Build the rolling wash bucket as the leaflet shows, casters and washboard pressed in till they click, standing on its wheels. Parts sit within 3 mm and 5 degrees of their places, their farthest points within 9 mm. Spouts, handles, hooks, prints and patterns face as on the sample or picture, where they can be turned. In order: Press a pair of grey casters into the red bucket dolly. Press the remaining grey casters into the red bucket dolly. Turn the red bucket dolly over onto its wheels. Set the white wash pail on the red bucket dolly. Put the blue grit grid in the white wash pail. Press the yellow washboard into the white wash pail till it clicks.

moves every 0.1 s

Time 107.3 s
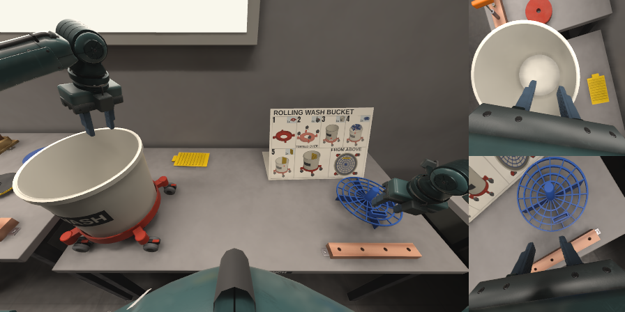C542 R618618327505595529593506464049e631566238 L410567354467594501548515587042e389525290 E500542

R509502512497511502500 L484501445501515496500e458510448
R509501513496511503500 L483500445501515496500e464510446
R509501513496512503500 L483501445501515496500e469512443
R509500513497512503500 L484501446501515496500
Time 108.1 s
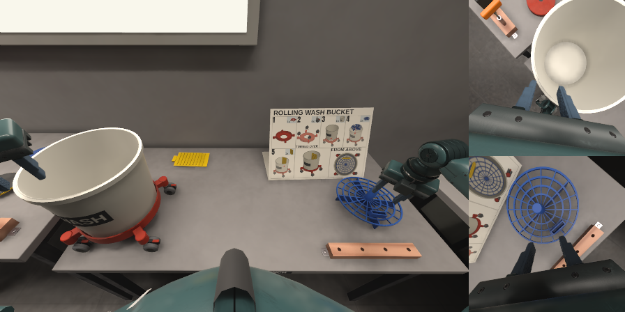C542 R625620338506599516574506433049e626574254 L397567307482596519583505556042e367537240 E500542

R509501512497511502500 L487510455503515499500
R508501513497512502500 L490519465504515499500
R508501513497512503500 L494532478503515499500e513520448
R508500513496512503500 L497542490503515500500e513516458
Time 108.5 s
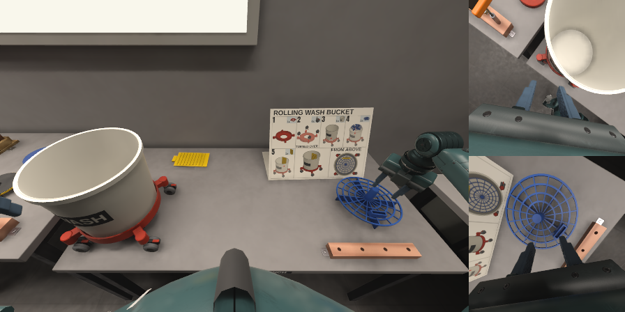C542 R628620343504599510562506421049e622576262 L393577294489595528593500537042e370546215 E500542

R509500513496512502500 L500550499504515500500e512509467
R509501514497512502500 L501555504505515500500e511503476
R509501513497512502500 L502557506505515501500e507500483
R508501513497511502500 L502556506505515501500e504498490
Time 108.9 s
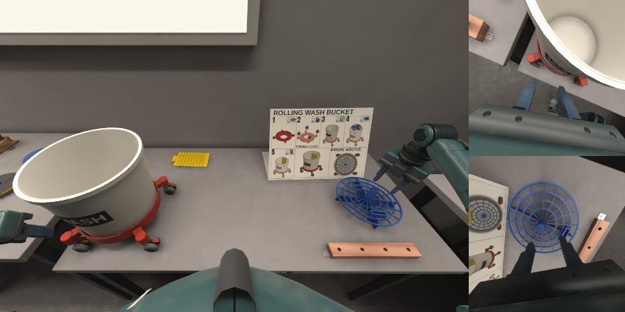C542 R632620349502600504547503412049e618575272 L394600296495593536599499516042e375548204 E500542

R507501512496510502500 L502551505505513501500e502500496
R506500510497509502500 L501543504504511501500e499498501
R504500507498507501500 L501532503503508501500e498499503
R503500504499504500500 L501521502502505501500
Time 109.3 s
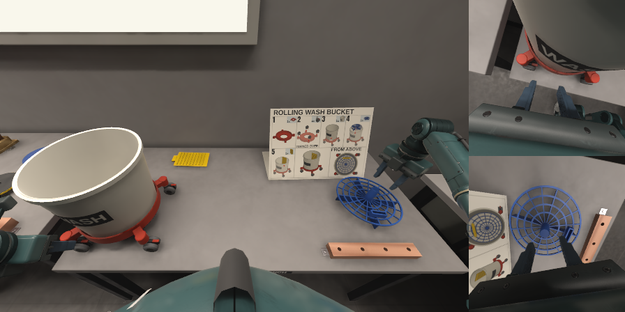C542 R634620352500600500537500407049e614572280 L394616297500591541600500501042e375547204 E500542

L501509502502503500500
R501500501 L500503501
hold
hold
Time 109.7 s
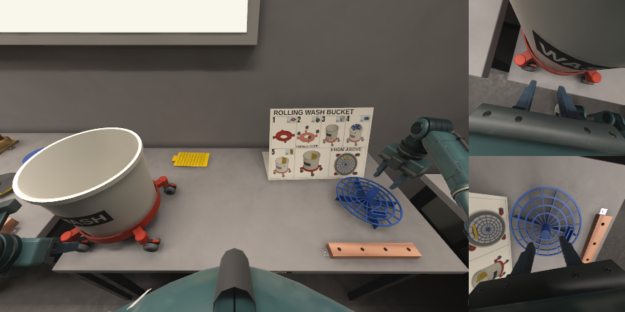C542 R634620353500600500536500407049e614572281 L394617298500590543600500500042e374547205 E500542

R500505501
R500512501500501500500
R500520501
R500525502 L500500500
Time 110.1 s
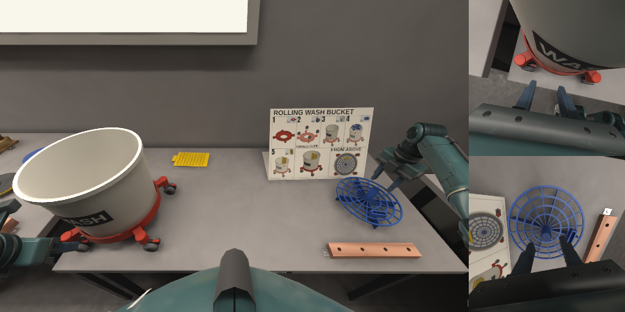C542 R634626353500600500535500406049e612573281 L394617298500591543600500500042e374547205 E500542

R500526502
R500525501
R500523500
R500521500
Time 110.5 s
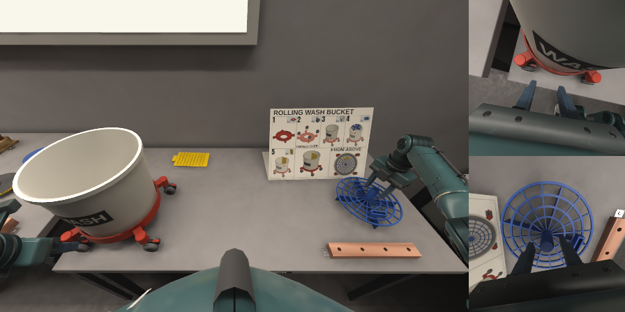C542 R634636354500600500535500406049e610575283 L394617298500591543600500500042e374547205 E500542

R500516500
R500510500
R500505500
hold
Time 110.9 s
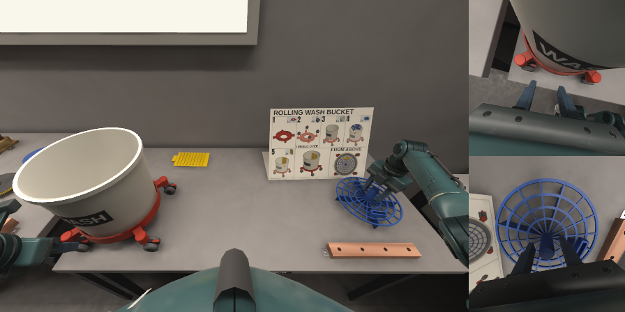C542 R634640354500600500535500407049e608576284 L394617298500591543600500500042e374547205 E500542

hold
R500499500500501500460
R500499500500501500460
R501500500500500500460
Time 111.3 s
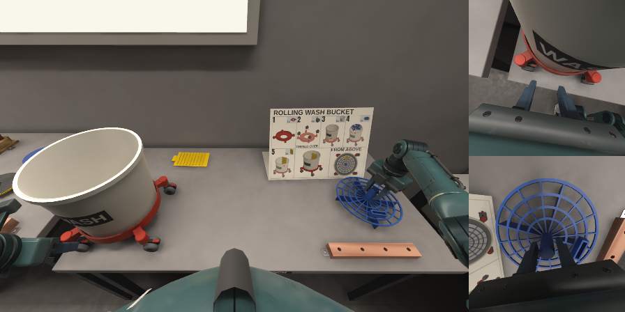C542 R634640354500600500535500406031e608576284 L394617298500591543600500500042e374547205 E500542

R501500500500500500465
R500500500
hold
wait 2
R500497500
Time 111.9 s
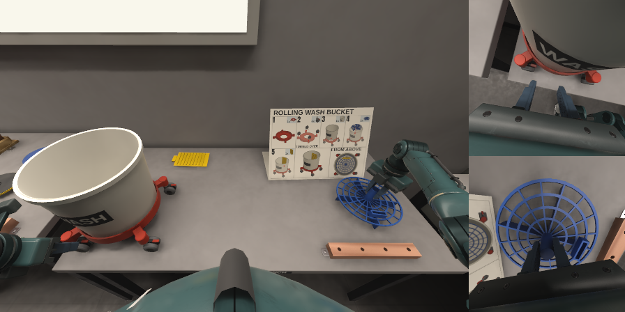C542 R634640354500600500535500406025e608576284 L394617298500591543600500500042e374547205 E500542

R500493500500499500500
R500485500500497500500
R499478500500494500500
R496472500500489500500
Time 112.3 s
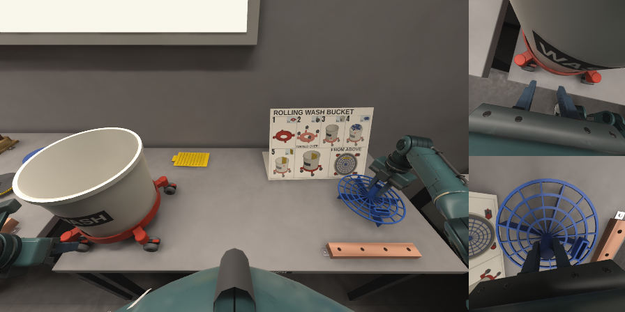C542 R634634354500600500539500408025e610575282 L394617298500591543600500500042e374547205 E500542

R492471500499485500500
R485473500499482500500
R479476500500481500500
R472480500500480500500
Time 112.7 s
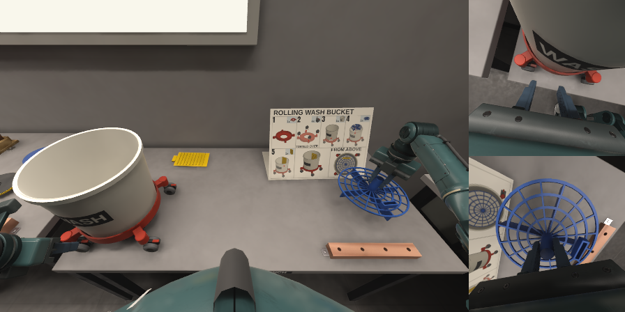C542 R629623354501600500560499420025e612574280 L394617298500591542600500500042e374547204 E500542

R467483500500479501500
R464484501499479501500
R464484501499480500500
R464485501500480500500e499498503
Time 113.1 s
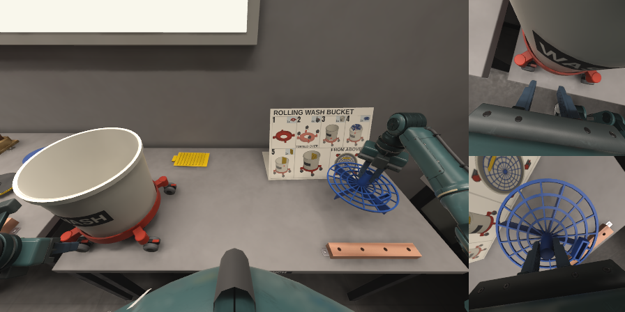C542 R615616354501600499580499441025e612575280 L394617298500591542600500500042e374547205 E500542

R465485501500480501500
R466484501500480501500
R465484501500480500500e496496508
R465483501500480500500e500489508
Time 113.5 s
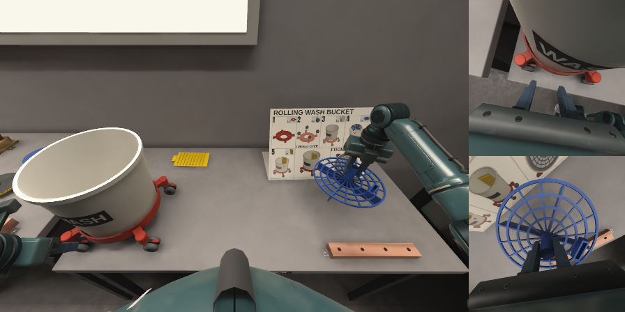C542 R600610355500600500594499466025e611574282 L394617298500591542600500500042e374547205 E500542

R466482501500479501500e502483510
R468480501500480501500e502481511
R468479501500480500500e500480512
R468478501500480500500e499478513
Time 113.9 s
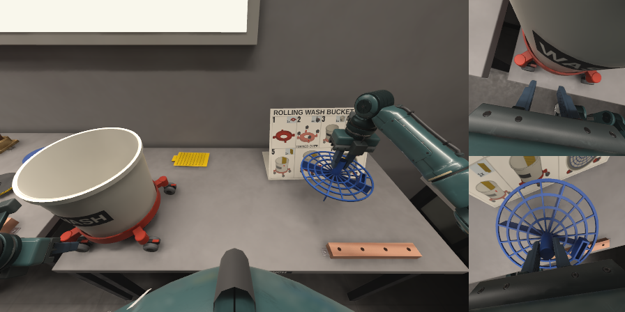C542 R586602355500600500600500495025e611566287 L394617298500591542600500500042e374547205 E500542

R468478501499480501500e497477514
R469478501499480501500e496476514
R468478502500479501500e494476514
R468478502500479500500e492476514
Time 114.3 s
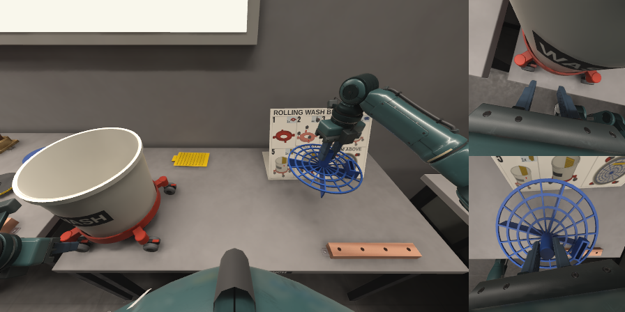C542 R573593356500600500597500524025e610556293 L394617298500591542600500500042e374547205 E500542

R468478501500480500500e491475514
R469478501500480500500e490473514
R469478501500480501500e487477514
R468478502500480501500e485479513
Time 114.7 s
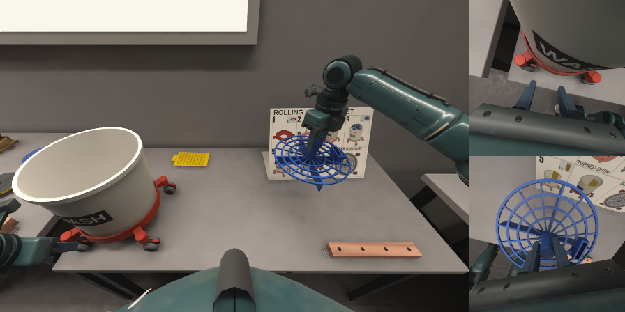C542 R562584356501600500588500548025e605546299 L394617298500591543600500500042e374547204 E500542

R469478502500480501500e484477513
R469477501500480500500e482476513
R470476501500480500500e480478512
R472474502500480500500e479479511
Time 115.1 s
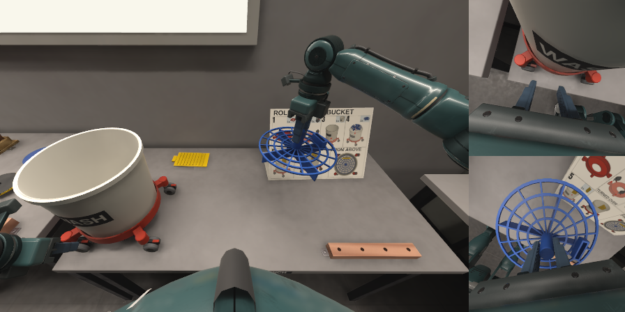C542 R547574357500600500567500574025e597537304 L394618298500591543600500500042e374547205 E500542

R474473502500480501500e480475509
R476469502500480501500e480473507
R479468502501480500500e482471504
R482472501501482500500e483475503
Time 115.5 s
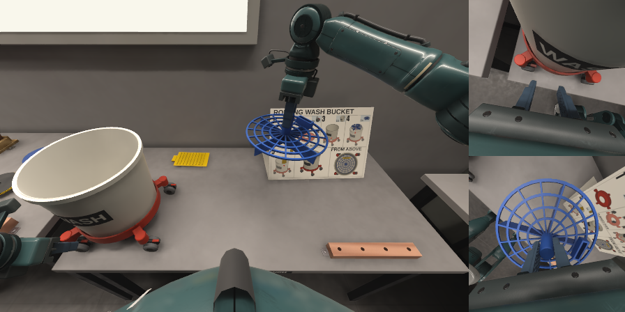C542 R538563358500600499546501589025e589526307 L394617298500591543600500500042e374547204 E500542

R485475501500485500500e484478502
R490482501500489501500e488485502
R493488501500493500500e492488500
R497494500500496500500
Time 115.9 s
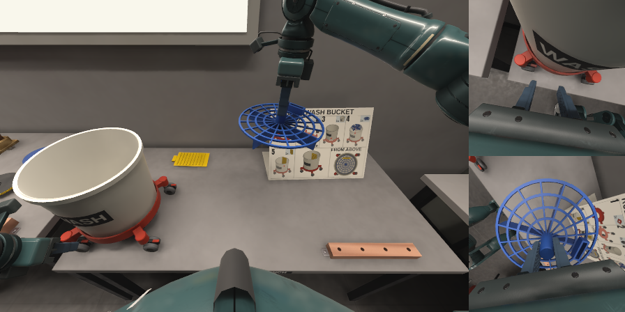C542 R533554358500600500528500596025e584519307 L394617298500591542600500500042e374547205 E500542

R499498500
hold
hold
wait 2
R501500500
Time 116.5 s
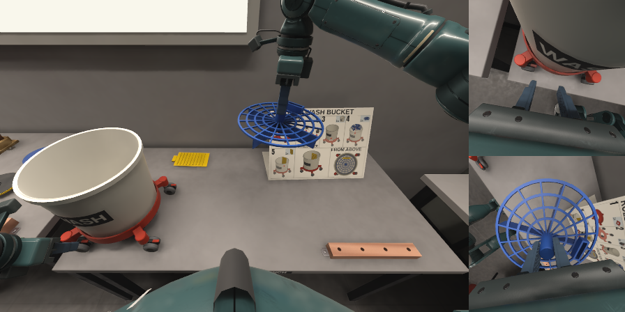C542 R532553358500600500526500597025e584518307 L394617298500591543600500500042e374547205 E500542

hold
hold
hold
B500500503
B501502510
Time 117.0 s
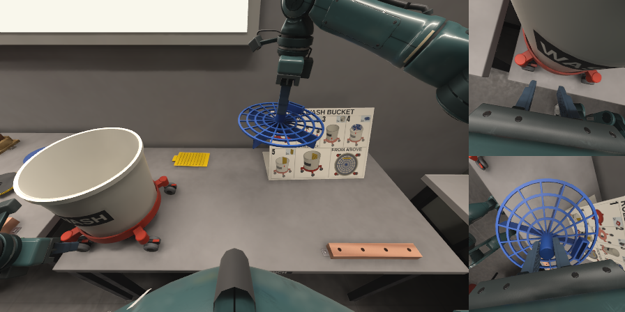C542 R532553358500600500526500597025e584518307 L394617298500591543600500500042e374547205 E500542

B502505522
B503509534
B503511546
B504513555
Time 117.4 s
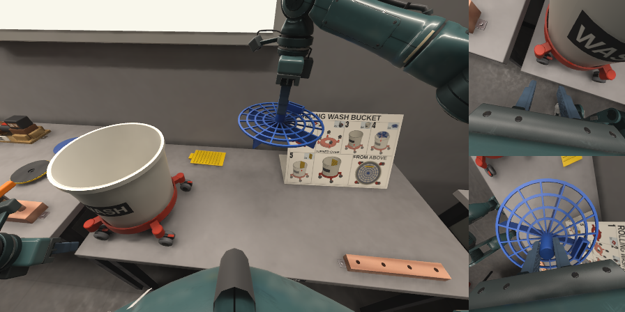C542 R532553358500600500526500597025e586518305 L394617298500591542600500500042e375547207 E500542

B504515564
B505517571
B505519577
B506519580
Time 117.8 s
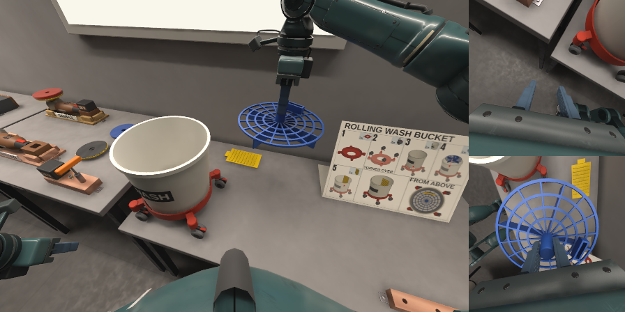C542 R532553358500600500526500597025e587518304 L394617298500591543600500500042e375547208 E500542

B505519582
B505519581
B505519580
B505518576
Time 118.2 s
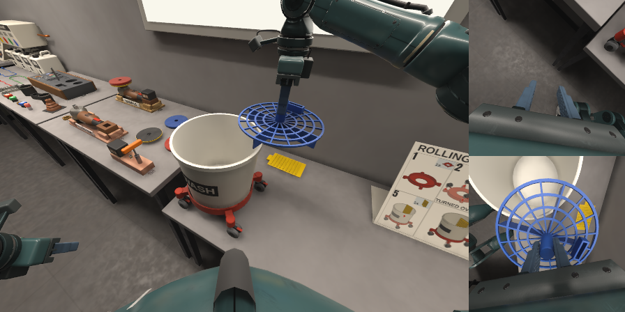C542 R532553358500600500526500597025e587518305 L394617298500590543600500500042e375547208 E500542

B505517570
B504515563
B504513554
B503511544
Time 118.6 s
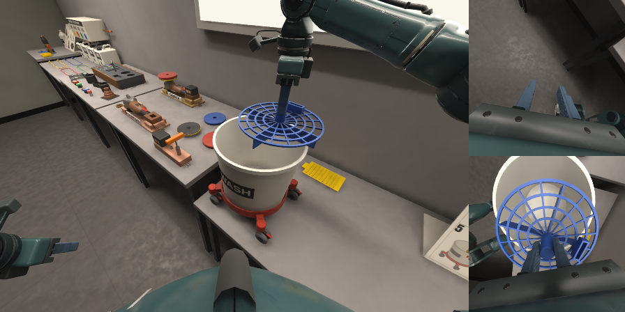C542 R532553358500600500526500597025e584518307 L395618298501590543600500500042e375547204 E500542

B503508533
B502505522
B501502510
hold
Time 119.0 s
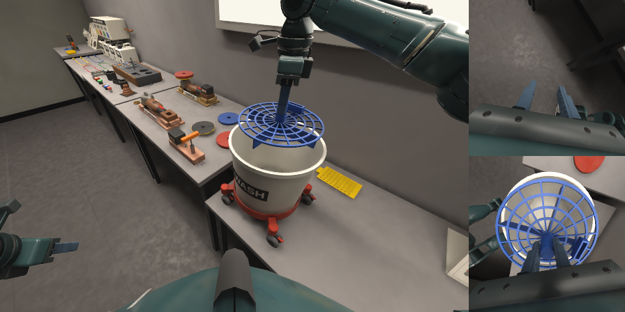C542 R532553358500600500526500597025e584518307 L395617298500590543600500500042e375547204 E500542

hold
hold
hold
R499504501
R499509501
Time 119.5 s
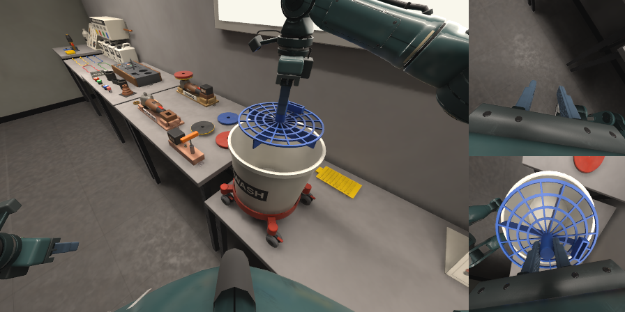C542 R532554358500600500526500597025e584519307 L394617298500591543600500500042e374547205 E500542

R499518502
R499527502
R500536502
R500543501
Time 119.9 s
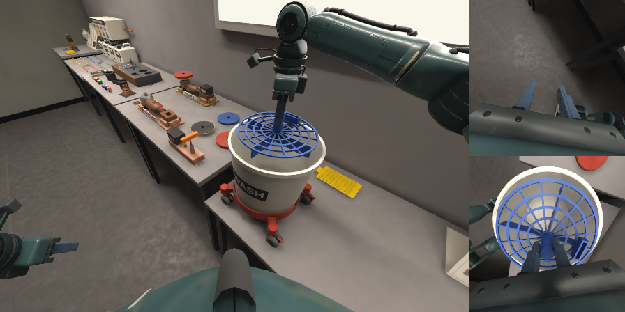C542 R532564359500600500526500597025e585524308 L394617298500591543600500500042e374547205 E500542

R499547500e506520501
R499548500
R500548500
R500548500
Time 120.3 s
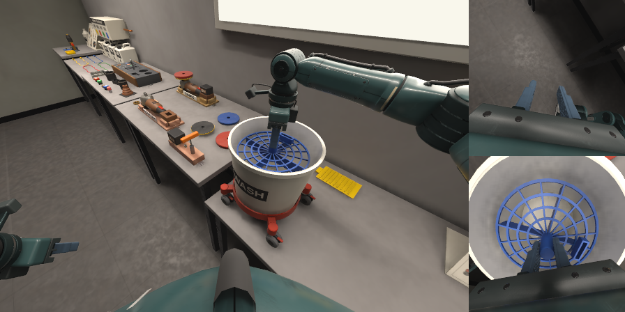C542 R531582359500600500526500597025e587533309 L394618298500591543600500500042e374547205 E500542

R500546500
R500544500
R500541500e499518500
R500536500e498514500
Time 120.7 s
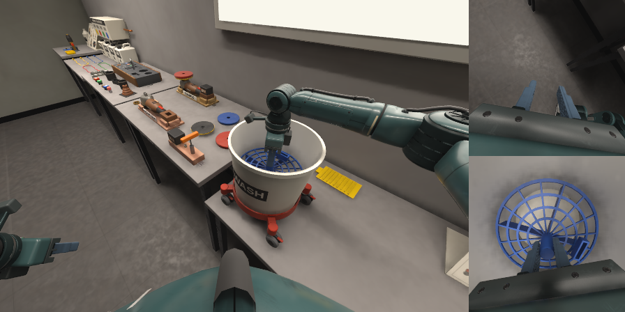C542 R532603359500600500526500597025e587542309 L394617298500591543600500500042e374547205 E500542

R500529500e498511500
R500523500
R500516500
R500510500
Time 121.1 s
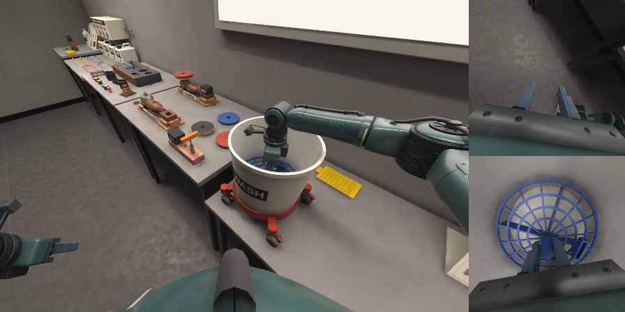C542 R532613359500600500525500597025e587547309 L394617298500591542600500500042e374547205 E500542

R500504500
hold
hold
R500502500
R500505500
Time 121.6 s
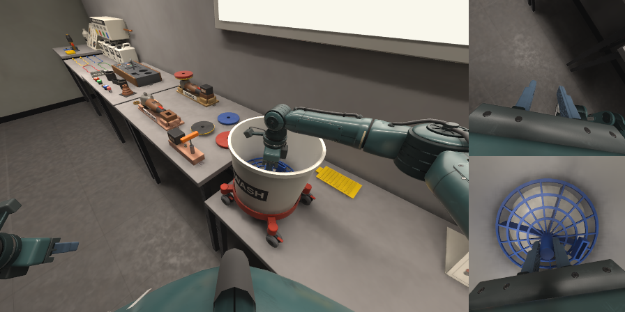C542 R532614359500600500525500597025e586547309 L394617298500591543600500500042e374547205 E500542

R500509500
R500510501
R501511501
R501510500
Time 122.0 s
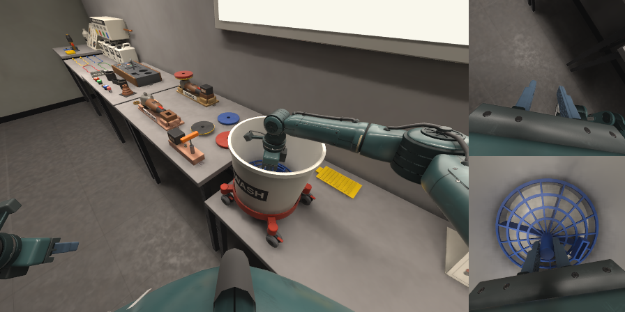C542 R532619359500600500526500597025e586550309 L394617298500591543600500500042e374547204 E500542

R500509500
R499506500500500500523
hold
R500503499
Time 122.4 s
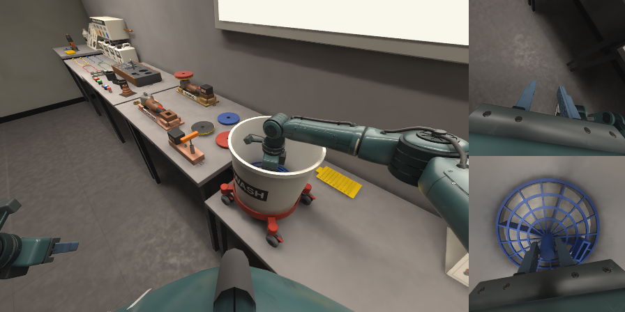C542 R532621359500600500526500597038e585551309 L394617298500591543600500500042e374547205 E500542

hold
hold
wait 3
R500494500
R500487500
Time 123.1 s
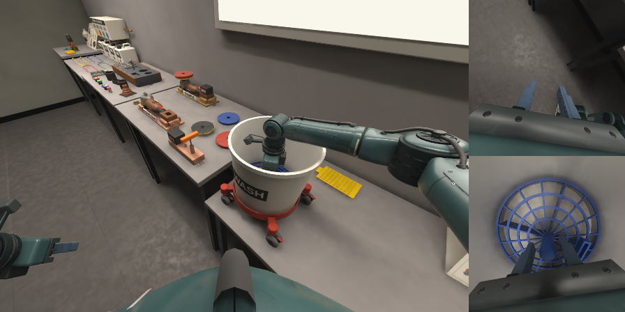C542 R532621359500600500526500597048e585551308 L394617298500591542600500500042e374547205 E500542

R500477501
R500470500
R500461500e505479500
R500456500e503475501
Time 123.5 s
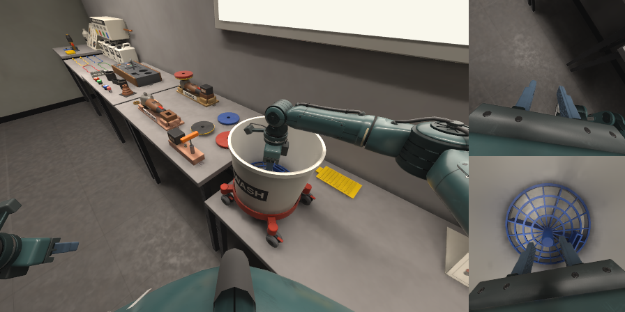C542 R532609359500600500526500597048e587545309 L394617298500591542600500500042e374547204 E500542

R500453501
R500453500
R500452500
R501453500
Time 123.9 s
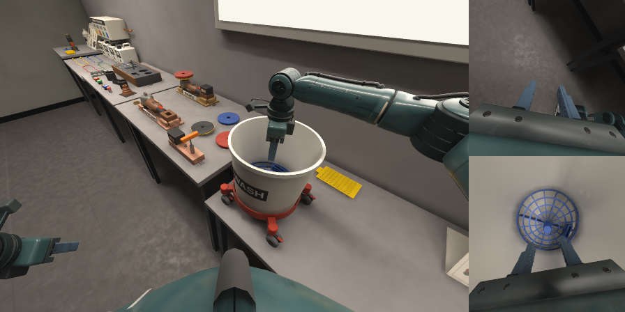C542 R532589359500600500526500597048e588536309 L394617298500591543600500500042e374547205 E500542

R505458500500501500500
R512463500500502500516
R524473499501503501500e517485491
R535482499502505502500
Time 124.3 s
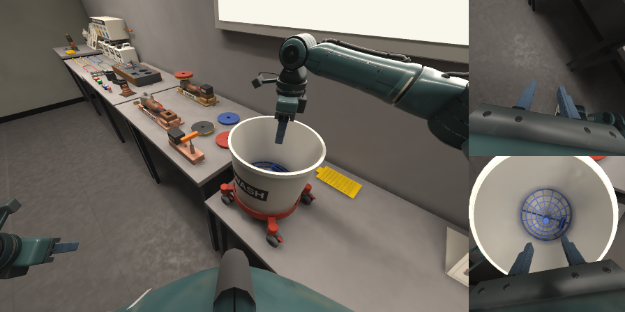C542 R535575359500600500527500596055e591529307 L394617298500591543600500500042e374547205 E500542

R545491498502506502500
R552497498502507502500
R555500498502508502500
R556501498502508503500
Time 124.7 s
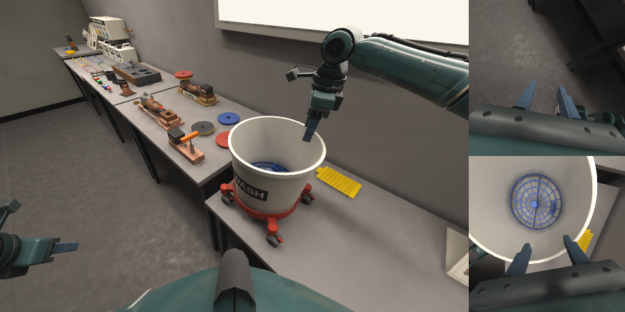C542 R557571359496600504538498593064e606529298 L394617298500591543600500500042e374547204 E500542

R556500498502507503500e531503474
R556500498502507503500e529503472
R556500498502508503500e525501473
R556500498502508503500
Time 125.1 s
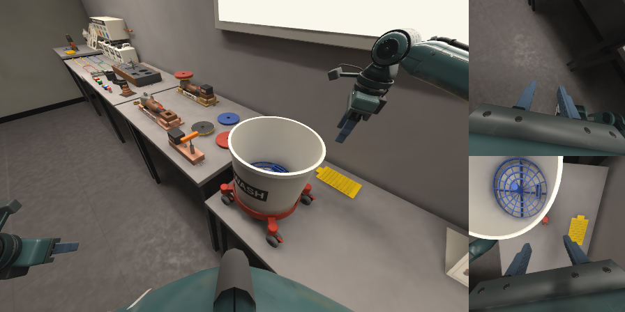C542 R581571358492599508547497588064e618531287 L394617298500591543600500500042e374547205 E500542

R556500498502508502500
R556500498502508502500
R556500498502508503500
R556499498502508503500
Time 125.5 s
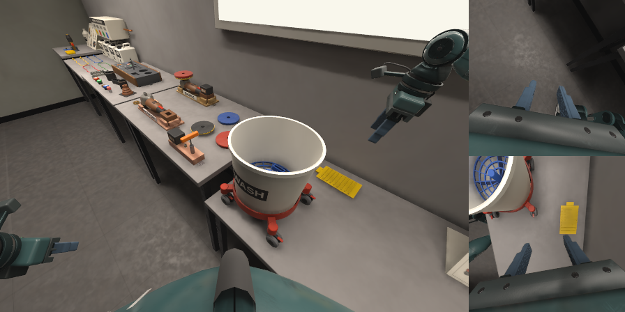C542 R604571357489599511557497582064e624532278 L394617298500590543600500500042e374547204 E500542

R556500498502508503500
R556500498502507503500e506499488
R556500498503507502500
R556500499503508502500
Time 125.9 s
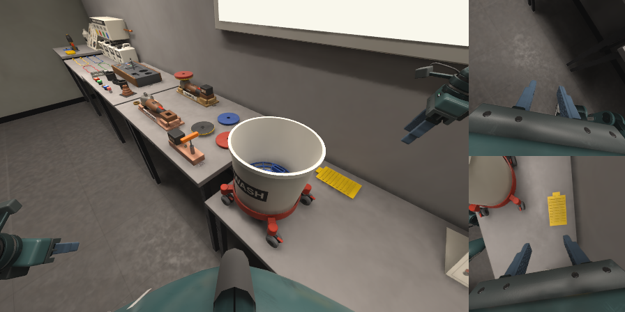C542 R628572356486598516566497575064e627533273 L394618298500591543600500500042e374547205 E500542

R554502499502508502500
R551504499502508503500
R542512500503508502500
R531522500503508502500
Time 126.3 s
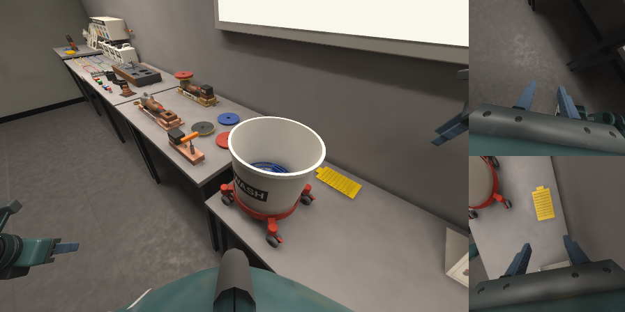C542 R648574355484597521574498567064e626534276 L394618298500591543600500500042e374547205 E500542

R516535501502508502500
R504544501502508503500
R496551501502508502500
R493553501502508502500e507517489
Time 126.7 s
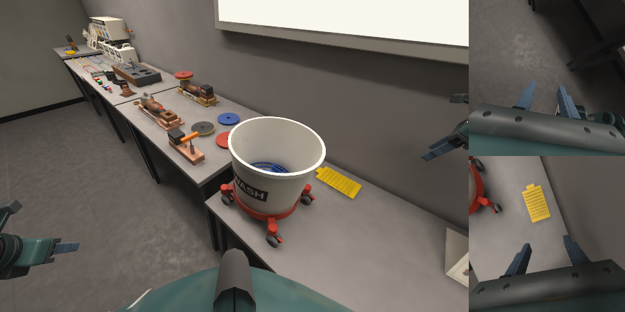C542 R652588355483595525580499559064e627541274 L394618298500591543600500500042e374547205 E500542

R492549501502507503500
R493542501502506503500
R495530501501504502500
R497520501501502501500
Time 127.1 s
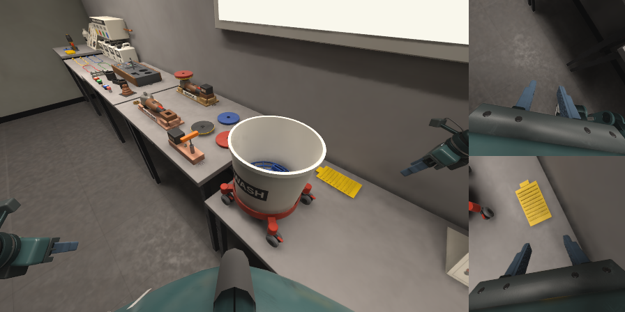C542 R649608356483594529586500551064e628546272 L394617298500591543600500500042e374547204 E500542

R499509501501501500500
R499503500
hold
hold
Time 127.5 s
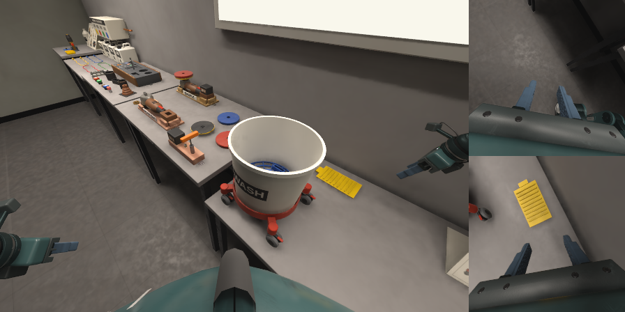C542 R649611356483594530586500550064e628547271 L394617298500591543600500500042e374547204 E500542

B500500501
B504503511
B510508528
B516515546
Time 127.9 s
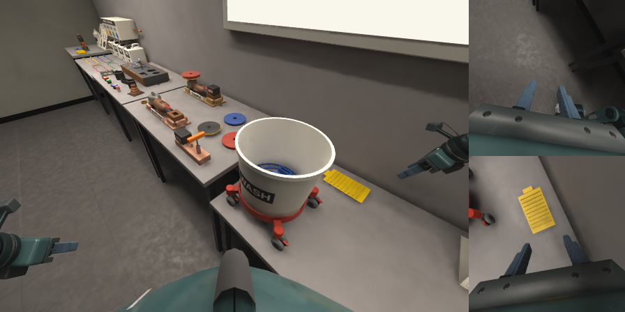C542 R649611356483594530586500550064e629547268 L394617298500590543600500500042e374547206 E500542

B520518557
B521519559
B518516551
B512511535
